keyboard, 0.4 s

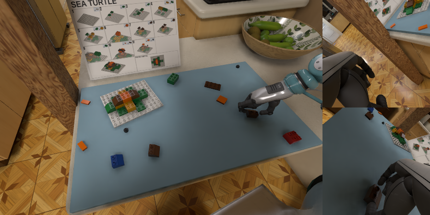R 320 444 318, 0 100 0, -99 0 14, 26, tips 16 18 106, 17 75 107, 7 44 74. L -471 336 45, 0 100 0, -2 0 -100, 26, tips 16 -18 106, 16 -76 108, 6 -44 74. Base. Head -24 52. Camera 471, 0 79 61, 100 0 0

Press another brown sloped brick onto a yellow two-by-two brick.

R> f1 x6 thumb 1 4 0 index 0 -5 0
